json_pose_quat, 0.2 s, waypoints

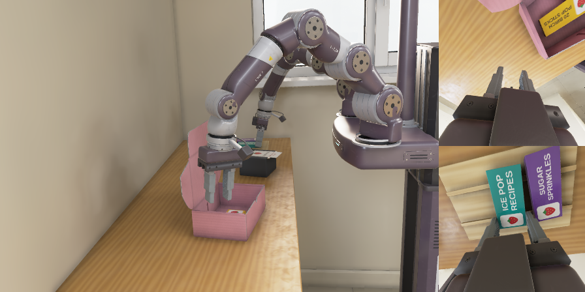R 429 -566 34, 21 -1 -98, 0 -100 1, 58. L 475 434 162, 10 -2 -99, -81 -58 -7, 37. Base. Camera 317 1452 554, 14 -96 -25, -99 -13 -6
{"right": {"position": [0.429, -0.566, 0.034], "rotation": [0.003, 0.994, -0.002, 0.105], "gripper": 0.058}, "left": {"position": [0.475, 0.434, 0.162], "rotation": [0.017, -0.888, 0.457, -0.049], "gripper": 0.037}, "base": [0.000, 0.000, 0.000]}

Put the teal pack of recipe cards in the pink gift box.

{"right": {"position": [0.429, -0.566, 0.038], "rotation": [0.003, 0.994, -0.002, 0.106], "gripper": 0.055}}
